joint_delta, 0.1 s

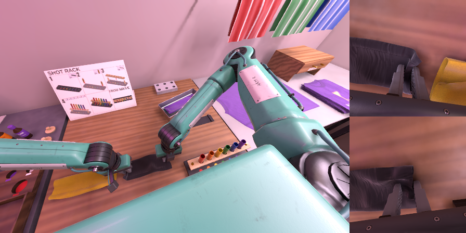R joints 94 25 -123 133 -113 59 118, 336 -65 834, -1 11 -99, -8 -99 -11, 22. L joints 94 39 -125 136 -114 59 97, 347 132 834, 0 -12 -99, 8 99 -12, 14. Torso joints 632. Base. Camera 125 -27 1418, 60 -22 -77, -35 -94 0

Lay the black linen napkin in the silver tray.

R499504504501498493499497 L508497496501506492506497 T496 B500500500
